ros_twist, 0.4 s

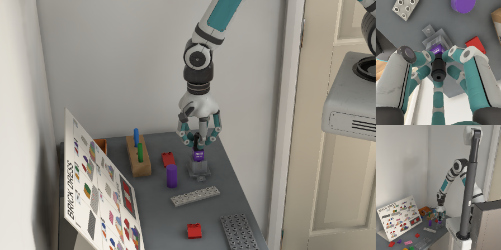R 493 131 863, 0 -1 -100, 57 -82 0, 30, tips 0 -23 146, 22 -7 146, 14 19 147, -14 19 147, -21 -6 146. Base. Camera 12 1373 1669, 33 -80 -50, -93 -38 0

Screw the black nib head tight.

twist: {linear: {x: 0.000, y: 0.000, z: 0.000}, angular: {x: 0.02, y: 0.01, z: 2.00}}
gripper: {position: 0.030}
thumb: {thumb_x: 0.000, thumb_y: 0.000, thumb_z: 0.000}
index: {index_x: 0.000, index_y: 0.000, index_z: 0.000}
middle: {middle_x: 0.000, middle_y: 0.000, middle_z: 0.000}
ring: {ring_x: 0.000, ring_y: 0.000, ring_z: 0.000}
little: {little_x: 0.000, little_y: 0.000, little_z: 0.000}
cmd_vel: {linear: {x: 0.000, y: 0.000}, angular: {z: 0.000}}
